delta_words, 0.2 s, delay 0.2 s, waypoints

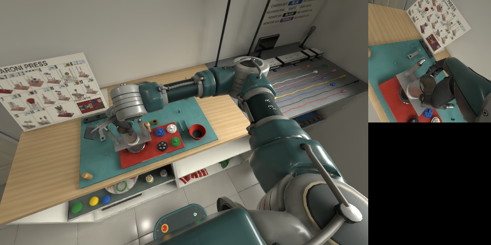R -219 447 282, 0 100 0, -77 0 63, 47, tips 16 15 124, 24 76 125, 6 76 125, -10 43 56, -22 41 51. Base. Camera 643, 0 83 56, 100 0 0

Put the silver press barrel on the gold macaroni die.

R down 9 away 1 tipaway 0 close 14t502524495i499488498m500488497r500500500l501499501 B500500500
